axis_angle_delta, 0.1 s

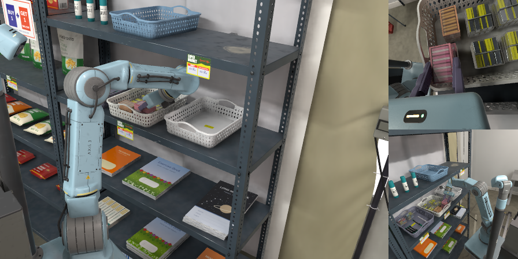R 429 203 71, -19 74 -64, 97 25 0, 39. Base. Camera -257 -761 574, 61 65 -45, 74 -67 5

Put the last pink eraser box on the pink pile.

position: 0.0 0.2 -0.1; gripper: 2.9
base: 0.0 0.0 0.0
